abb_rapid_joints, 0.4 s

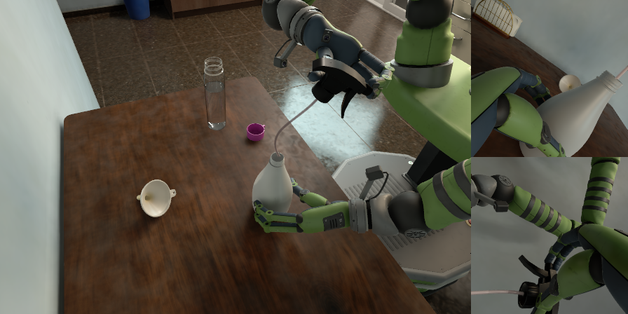R joints -39 42 -35 95 -84 -88 -48, 639 127 1091, 50 86 11, -85 51 -14, 70, tips 15 -2 145, 23 86 144, 6 82 144. L joints 8 45 0 115 140 48 -109, 703 105 809, 32 -87 -38, -94 -34 0, 86, tips 15 11 144, 24 -90 144, 7 -90 144. Torso joints 352. Camera 924 433 1345, -24 -63 -73, -93 36 0
T_ROB_R: MoveAbsJ [-39.3,42.4,-35.1,95.5,-84.4,-88.4,-48.4], vmax, fine, tool0;
T_ROB_R: g_MoveTo 70.3;
T_ROB_R: Set_thumb [15.0,-1.5,145.0];
T_ROB_R: Set_index [23.2,85.9,143.9];
T_ROB_R: Set_middle [6.0,81.6,143.6];
T_ROB_L: MoveAbsJ [7.9,45.3,-0.3,115.2,140.3,47.6,-109.1], vmax, fine, tool0;
T_ROB_L: g_MoveTo 86.0;
T_ROB_L: Set_thumb [15.0,10.9,143.7];
T_ROB_L: Set_index [23.5,-90.2,143.8];
T_ROB_L: Set_middle [6.6,-90.1,144.1];
Set_torso [351.7];

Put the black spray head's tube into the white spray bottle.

T_ROB_R: MoveAbsJ [-38.0,44.9,-34.1,97.7,-82.3,-89.8,-51.6], vmax, fine, tool0;
T_ROB_R: g_MoveTo 55.6;
T_ROB_R: Set_thumb [15.7,13.5,147.9];
T_ROB_R: Set_index [21.7,69.5,141.9];
T_ROB_R: Set_middle [6.0,78.5,142.7];
T_ROB_L: MoveAbsJ [7.9,45.3,-0.3,115.1,140.3,47.4,-109.0], vmax, fine, tool0;
T_ROB_L: g_MoveTo 70.8;
T_ROB_L: Set_thumb [16.4,-7.1,147.7];
T_ROB_L: Set_index [22.5,-79.1,143.5];
T_ROB_L: Set_middle [6.2,-79.9,142.6];
